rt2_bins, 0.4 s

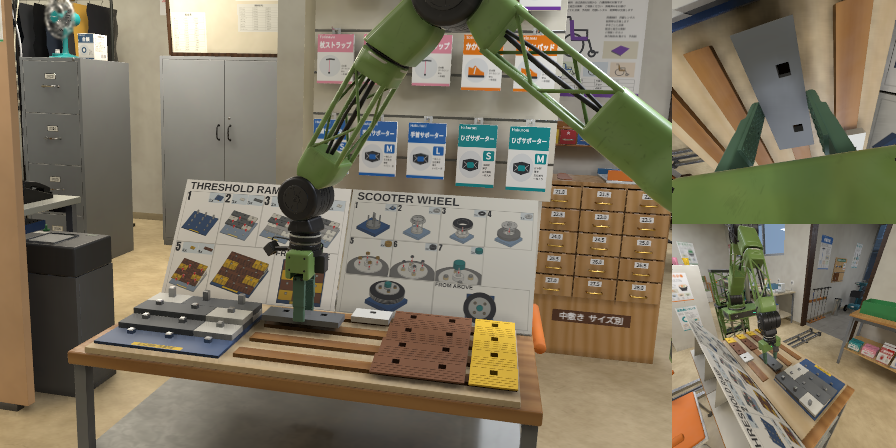R 859 -152 44, 0 0 -100, 1 -100 0, 55. Base. Camera 491 1097 478, 23 -95 -19, -97 -24 3

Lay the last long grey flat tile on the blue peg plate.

0 166 125 164 128 128 128 143 128 128 128
